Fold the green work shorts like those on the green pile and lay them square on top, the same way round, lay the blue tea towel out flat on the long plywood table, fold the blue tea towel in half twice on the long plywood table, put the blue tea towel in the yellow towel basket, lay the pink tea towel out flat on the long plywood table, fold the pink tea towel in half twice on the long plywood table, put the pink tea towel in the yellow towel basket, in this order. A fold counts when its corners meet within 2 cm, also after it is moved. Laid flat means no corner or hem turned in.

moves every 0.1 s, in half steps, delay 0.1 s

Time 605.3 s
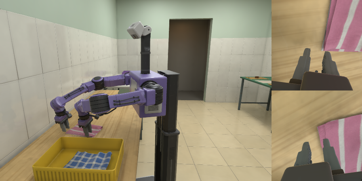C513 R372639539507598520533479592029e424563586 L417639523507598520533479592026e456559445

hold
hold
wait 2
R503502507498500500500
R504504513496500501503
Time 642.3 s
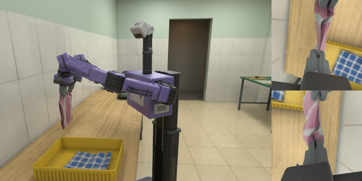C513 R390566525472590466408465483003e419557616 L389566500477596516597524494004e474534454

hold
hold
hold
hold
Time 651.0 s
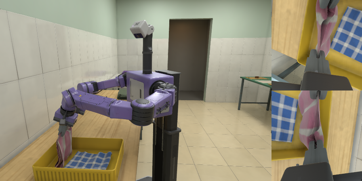C513 R407601473460588473413455480003e415569569 L407601448463592516593538499004e506557410

R541522497503498505500 L541522497
R541522497503498505500 L543522497499498504500
R541524497504498503500 L541524497
R541524499504498503500 L541524497
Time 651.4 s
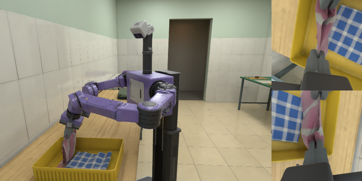C513 R413604472459587473414453479003e416569568 L413604448462591516592539499004e511559408

R537522498504498503500e507512485 L537522498502500502500
R531520499e506512487 L531520497
R522516500502500502500 L523514498
R516512501502500502500 L516510499
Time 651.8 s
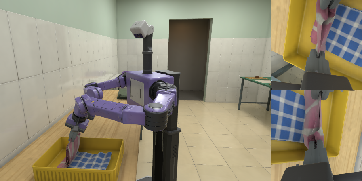C513 R418608472458587474415452477003e417570565 L419608447460590516592540499004e518560405

hold
hold
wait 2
R500500500
hold
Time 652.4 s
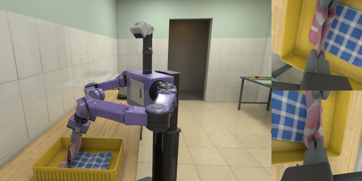C513 R420609472457587475416451477003e417571565 L420609447460590516592540499004e519560405

R502500500
R504502501 L502500500
R506504501 L506504501
R510508500502500498500 L510508500
R514510498502502498500 L516512499
R518514499 L520514499
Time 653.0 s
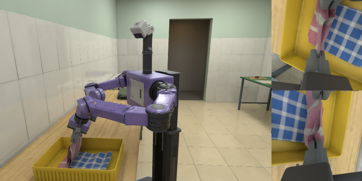C513 R421609472457587475415452477003e417571564 L421609447460590516592540499004e520560405

R523518498502502498500 L525518498
R527524498504502499500 L527522498498500502500
R531528499504502499500 L529526497
R531528499504504499500e509512481 L531528497e527514495
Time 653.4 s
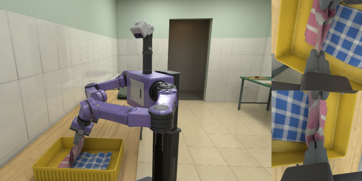C513 R424612471458588477415453477003e418571562 L424612447460590516591541499004e523561404

R531530497504504499500 L531530497
R533532498505504497500 L531532497500500498500
R533534498505504497500 L533534498
R535536498503504494500 L535538498501500496500
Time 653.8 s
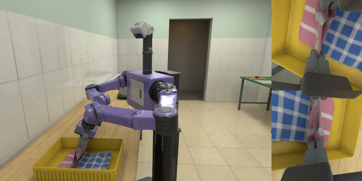C513 R429617471458588480414454478003e419573559 L429617446460590515591541499004e528563403

R535540498503504494500e513520482 L535538498499500496500
R535542498503504494500 L535540498499500494500
R535542498503504492500 L535542498
R535542500503504492500 L535542498501500494500
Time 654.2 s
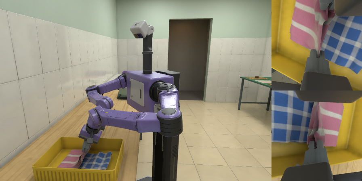C513 R434622470460590482412457479003e421575557 L434622446462591515592539499004e530564403

R533540499503504492500 L533540498
R533538499503504494500e513518486 L531538497499500496500
R531534499503504494500e515522486 L529534499499502496500
R527532498503504494500 L529532499499502494500
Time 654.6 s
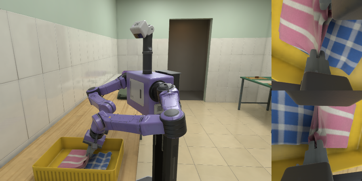C513 R439629470463591484410460481003e423577555 L439629446464592515593536499004e534565403

R525530498501504494500 L527530498
R525530498501504494500 L527530498499500494500
R524528500501502494500 L525528498499500494500
R524528500501502494500 L523526498499500494500
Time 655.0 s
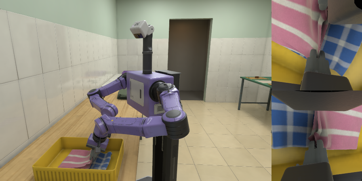C513 R443634470465593486409463482003e425580553 L443634446467593515594534498004e536566402

R522526500501502494500 L521524497e510510502
R518524499501502494500 L518522499501500496500
R514518498501502494500 L516518499501500496500
R512514500 L512514500501500496500
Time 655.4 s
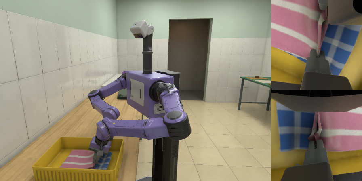C513 R447638470468594486408466483003e426582552 L446638445469594515595531497004e537567403

R508510501501502496500e504510499 L508510499
R506506501e504510499 L506508499
R502504500
hold
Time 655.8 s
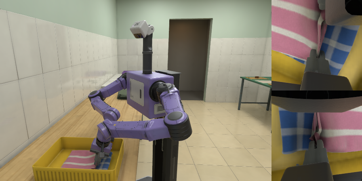C513 R448640470470594487407468484003e427583552 L448640445471594515595530497004e538568403

hold
hold
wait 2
R502504500500500498510 L502502500499502496510
R504508501500500498511 L504504501499502494511
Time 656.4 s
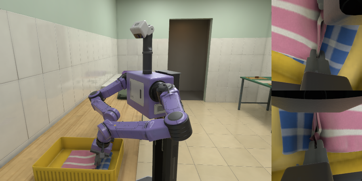C513 R448640469470595487407468484003e427584551 L448640445471594515595530497004e538568403

L504504501
R502506500500500498500
hold
hold
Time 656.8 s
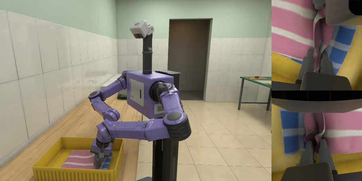C513 R449641470471595487406469484014e427584552 L449641445474595515596527496015e537568403

R502500500 L504500501500500498500
R506500501500500498500 L506500499
R512500500499500496500 L512500500499500494500
R518498499499498492500 L518500499499502492500
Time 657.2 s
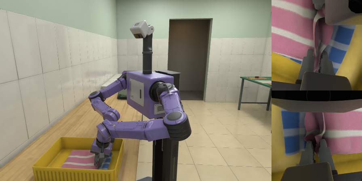C513 R449641470472595487406470484014e427584551 L449641445475596515596526496015e537568403

R521498497500498490500 L522500500500502490500
R523498498500498490500 L523500498500502490500
R522500500500498490500 L520500499500502490500
R520500499498498489503e503510505 L518498499498502489503
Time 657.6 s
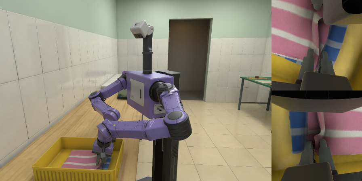C513 R453641469477596487405475483014e427585551 L453641445480597515598521495015e538567403

R516498499498498489500e503512507 L516498499500502490500
R514496500500498490503 L514496500500502490505
R510488500500500490500 L512490500500500490500
R508480499499500492503 L508480499499500492503
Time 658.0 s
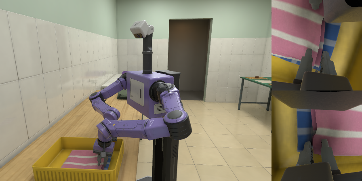C513 R455641469482597486404480482020e428586552 L455640445485598515599516494020e538566402

R506470499499500494500 L506470499499500494500
R506464499 L504462501
R504466501501498496500e494488499 L504466501499502496500
R502474500 L502472500
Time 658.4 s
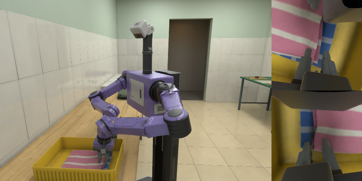C513 R456635469485598486403483482023e426584552 L456635444488598514599513494023e537564402

R502484500
R500492500 L500492500500500498500
hold
hold
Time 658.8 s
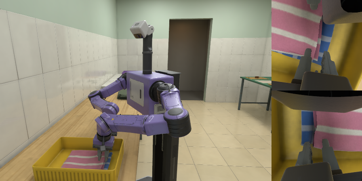C513 R456634469486598486403484481023e426583552 L456633444489598514599512494023e537564402

hold
R500498500 L498498500500498500500
R500494502500502500500 L496498501500496500500
R498490502 L492494501498492500500
R497484504500504498503 L487492502498488498503
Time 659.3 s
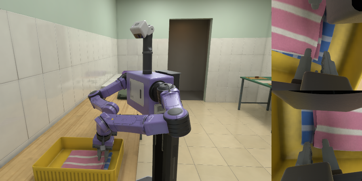C513 R456633469486598486403484482023e426583552 L456633444489598514599512495023e537564402

R495478505502506498500 L482490501496484497500
R495472507502506498500 L476488500497480495500
R492464509504508499500e492478501 L470484499495474495500
R490462510504508499503 L464482500495470495503e459500505
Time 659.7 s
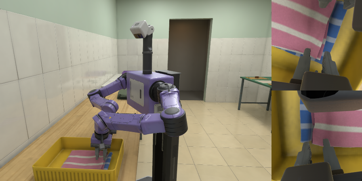C513 R455629470487598487402485485026e425580552 L452631444490599511599509505026e532563402

R486460512504510499500 L459482501495466495500
R485460514504510499500 L457484501495466495500
R484462513504512499500 L457486501493464495500
R483462515504512499503 L455486500493464495503
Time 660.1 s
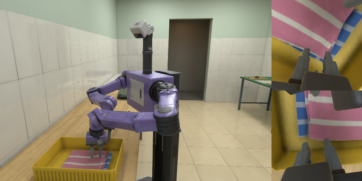C513 R454624472487599490402486489029e424577552 L447629444491599507598507521029e527563403

R481468515504512499500 L455488500493464495500
R481470515504512499500e491478507 L455492500495464495500
R479476515504512499500 L454494498495462495500
R477478514504512499505 L453498500497458493503
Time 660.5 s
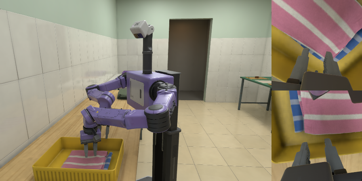C513 R451618474487599493401487495032e422572553 L440627444493600502592505539032e519561405

R475482516504514501500 L453498500499454496500e452496518
R471482517504516503500 L451500500501450496500e452500520
R468484519502516502500 L451502502501448496500
R466484519502518502505 L451504502501448496503
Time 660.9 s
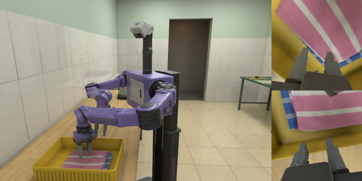C513 R447615476486599496401486503037e420569555 L433627444496600500580503560035e511560408

R464486520502518502500 L449504501500448498500
R462486520502518502500 L449506501500448498500
R464490520502518502500e491488519 L449506501500448498500
R462490518502518502505e491488519 L451506502500450498503
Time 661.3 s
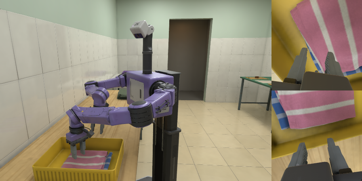C513 R441613479485599498402485512042e418565558 L425628445498600500560501580038e503559412

R467492517504518503500e493492515 L453508500500450498500
R467494515504516503500e494488513 L453508500500450498500
R472496511502514502500e496494510 L454510498500456498500
R474498510500512502500 L456514498500462498500
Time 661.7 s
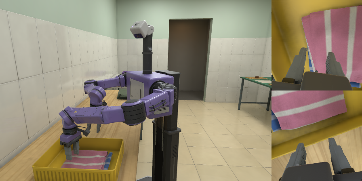C513 R435612482483599501404483522047e417563561 L416629445500600500533500594041e494559418

R478500508498512502500 L458520499500468500500
R478500508498510500500 L462526500500472500503e473520528
R483500507498510500500 L466528498500476502500
R485500506 L470526499500480502500
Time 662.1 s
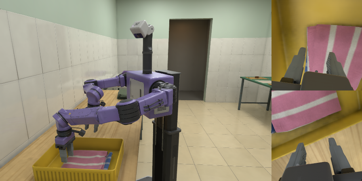C513 R432612483483599501405483527047e416563562 L411632444500600500519500598044e490560421

R489500502500506500500 L474522500500482502500
R491500503500506500500 L480520499500486500500
R494500501 L486514500500490500500
L490510498
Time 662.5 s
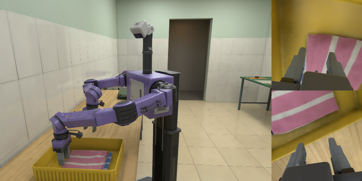C513 R430612484483599501406484530047e416563563 L407636444500600500510500600044e487563425

L494506499500496500500
hold
L500500500
hold
hold
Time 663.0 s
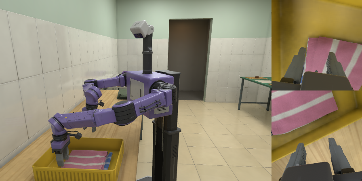C513 R430612484483599501406484531047e416563564 L406637444500600500507500600044e486563426

hold
L500504500
L500508502502500500500
L501514504
L503520505504500501500
L503524505504500501500
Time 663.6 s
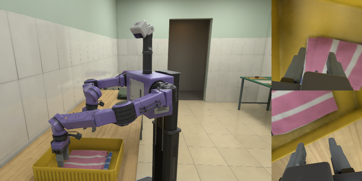C513 R430612484483599501406484531047e416563564 L406638444500600501507499600044e486564426

L503526505504500501500
L503526505504500501500
L503524505504500501500
L503520505
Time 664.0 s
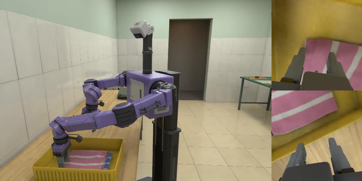C513 R430612484483599501406484531047e416563564 L406642445500600503507497600044e486565427

L502516502
L500510502502500500500
hold
hold
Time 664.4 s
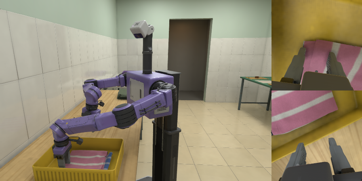C513 R430612484483599501406484531047e416563564 L407645445500600504507496600044e486567427

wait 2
L502502500
L502506500500502498500
hold
L502506500
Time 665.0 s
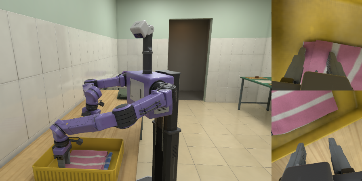C513 R430612484483599501406484531047e416563564 L407645446500600505507495600044e486567427

L500506500
L500506500
L500508500
hold
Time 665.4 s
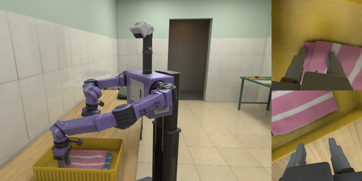C513 R430612484483599501406484531047e416563564 L407646445501600505508495600044e485568427

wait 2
L500504500
L500504500500500500496
hold
L500504498
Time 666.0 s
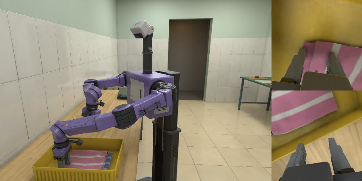C513 R430612484483599501406484531047e416563564 L407646445501600505508495600040e485568428

L500504498502500500500
L500504498502500500496
L501504496
L501504496
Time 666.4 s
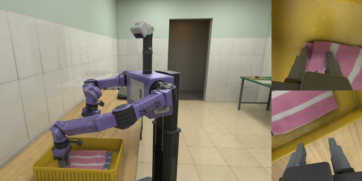C513 R430612484483599501406484531047e416563564 L407646445500600505508495600036e485568427

hold
L500506498500500500496
L501506496
L501504496502500500500
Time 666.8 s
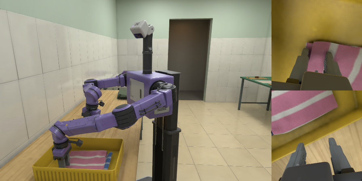C513 R430612484483599501406484531047e416563564 L407646445500600505508495600033e486568427

hold
L501506496502498498497
hold
L501506496502500498500
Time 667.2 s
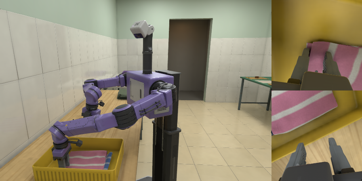C513 R430612484483599501406484531047e416563564 L407646444500600506508494600030e486568427

hold
hold
hold
hold
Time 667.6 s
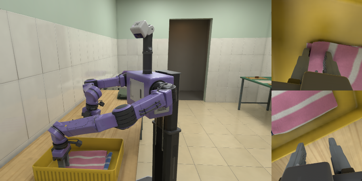C513 R430612484483599501406484531047e416563564 L407646444501600507508493599030e486568427

hold
L500498500
L500494498498500502500
L500486498496500501500
L500478498494500501500
L500470500494498501500
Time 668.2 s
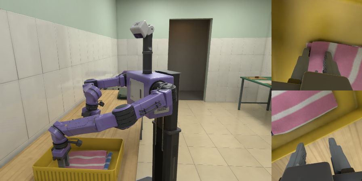C513 R430612484483599501406484531047e416563564 L407646444501600506508494599030e486567427

L500464502494498501500
L500464500494498501500
L500466500494500501500
L500472500494500501500
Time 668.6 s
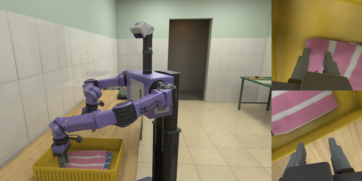C513 R430612484483599501406484531047e416563564 L407641444500600503507497600029e486564426

L500478500
L500486502
hold
hold
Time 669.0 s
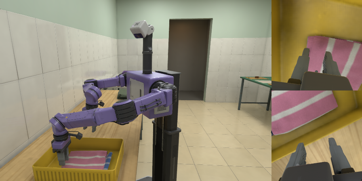C513 R430612484483599501406484531047e416563564 L407637444499600500507500600029e486561425

hold
R500498502 L500496500500502500500
R501498504500500500503 L500494498500504500503
R505496507 L500488498500510500500
R509496510 L501482496500514500503e505500495
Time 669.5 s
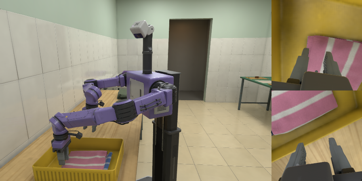C513 R430612484483599501406484531050e416563564 L407636444500600500508500600032e486561425

R512494514 L501474494500522500500
R515492517500500500505 L503468492500526500504
R517490521500500498500 L504464490500532498500
R519488521498500498504 L504462489500536498504
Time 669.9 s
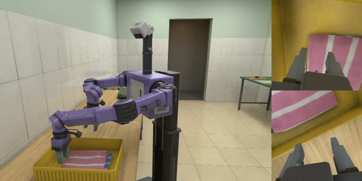C513 R431611486483599501406484531055e415562565 L407633443500600500518500598039e487560425

R518488523 L504462487498538500500
R520488526500500498503 L504464487500538500504
R520488526500500498500e497494516 L504466487500538500500e510492488
R520488524500500498504 L507470485500538500504e510498490
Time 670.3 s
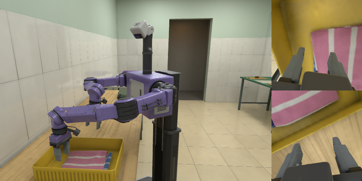C513 R435609490484599501406485531062e414560568 L407626441500600500539500592047e488558423

R518490523500500498500 L507476483500538500500
R518490523 L507480483500540500503
R518490525500500498500 L507484481500542498500
R518488525501500496505 L507488481500546500504
